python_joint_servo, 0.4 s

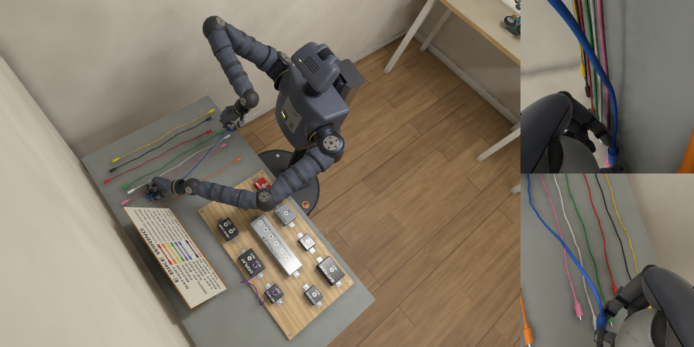R joints 125 25 -103 130 101 -90 135, 358 -72 179, -20 13 -97, 78 -58 -24, 0, tips 14 39 123, 17 60 127, 6 45 63, -10 42 56, -20 38 54. L joints 73 15 -92 57 44 -15 -28, 775 8 11, 82 10 -56, -13 99 -2, 10, tips 14 -29 124, 15 -65 125, 6 -43 74, -10 -40 66, -21 -39 59. Torso joints 642. Base. Camera 758 652 1448, -29 -34 -89, -89 44 12
right.servo_j([2.186, 0.440, -1.802, 2.261, 1.764, -1.567, 2.364])
right.gripper.move(0.000)
right.move_thumb(0.014, 0.039, 0.123)
right.move_index(0.017, 0.060, 0.127)
right.move_middle(0.006, 0.045, 0.063)
right.move_ring(-0.010, 0.042, 0.056)
right.move_little(-0.020, 0.038, 0.054)
left.servo_j([1.280, 0.256, -1.609, 1.003, 0.762, -0.257, -0.488])
left.gripper.move(0.010)
left.move_thumb(0.014, -0.029, 0.124)
left.move_index(0.015, -0.065, 0.125)
left.move_middle(0.006, -0.043, 0.074)
left.move_ring(-0.010, -0.040, 0.066)
left.move_little(-0.021, -0.039, 0.059)
torso.move(0.642)
base.move(0.000, 0.000, 0.000)

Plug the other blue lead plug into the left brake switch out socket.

right.servo_j([2.186, 0.441, -1.802, 2.260, 1.763, -1.566, 2.363])
right.gripper.move(0.001)
right.move_thumb(0.018, 0.063, 0.112)
right.move_index(0.020, 0.036, 0.117)
right.move_little(-0.020, 0.038, 0.055)
left.servo_j([1.279, 0.255, -1.611, 1.000, 0.765, -0.255, -0.489])
left.gripper.move(0.004)
left.move_thumb(0.015, -0.033, 0.124)
left.move_index(0.015, -0.060, 0.125)
